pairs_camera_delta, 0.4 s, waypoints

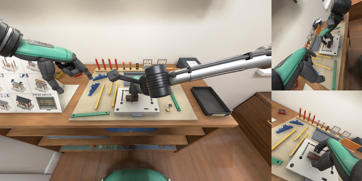R -16 23 415, -27 64 72, 0 -75 66, 31, tips 15 24 124, 24 69 125, 6 71 125, -10 40 66, -21 39 60. L -197 -25 293, 1 69 73, -72 51 -47, 52, tips 16 -3 125, 15 -96 126, 6 -44 74, -10 -40 66, -22 -39 60. Base. Head 0 33. Camera 389, 0 -68 -73

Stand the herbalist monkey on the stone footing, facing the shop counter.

R: position x=+75 y=-25 z=-40 rotation rx=+0.4 ry=-5.1 rz=-10.7 grip=-1 thumb thumb_x=+0 thumb_y=+1 thumb_z=+0 index index_x=+0 index_y=+0 index_z=+0 middle middle_x=+0 middle_y=-1 middle_z=+0 ring ring_x=+0 ring_y=+0 ring_z=+0 little little_x=+0 little_y=+0 little_z=+0 | L: position x=+71 y=+6 z=+8 rotation rx=-2.4 ry=-8.6 rz=-14.4 grip=-26 thumb thumb_x=+0 thumb_y=-18 thumb_z=+0 index index_x=+0 index_y=+20 index_z=+0 middle middle_x=+0 middle_y=+0 middle_z=+0 ring ring_x=+0 ring_y=+0 ring_z=+1 little little_x=+0 little_y=+0 little_z=+0 | base forward=+0 left=+0 turn_left=+0.0 | head pan=-0.1 tilt=-0.1
